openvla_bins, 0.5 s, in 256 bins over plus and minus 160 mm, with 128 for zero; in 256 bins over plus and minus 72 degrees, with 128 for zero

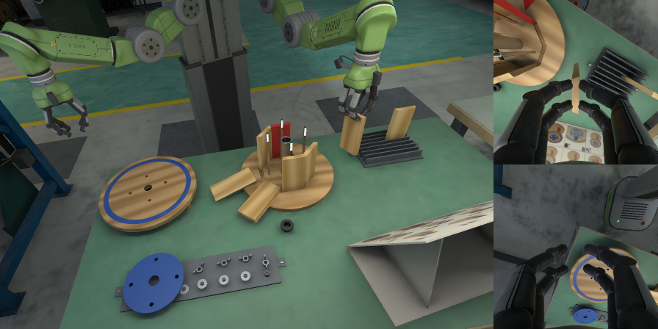R -527 -113 844, 9 72 69, 86 -41 32, 24, tips 19 -20 147, 18 20 146, -18 20 147, -18 -20 146. L 308 -147 787, 9 72 69, 83 -44 35, 5, tips 19 10 146, 18 -11 146, -18 -11 146, -18 11 145. Base. Camera 660, -9 -72 -68

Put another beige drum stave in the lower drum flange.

128 128 128 128 128 128 49 128 128 128 128 128 128 128 128 128 128 128 128 60 148 127 131 156 154 0 128 128 128 128 128 128 128 128 128 128 128 128 128 128 128
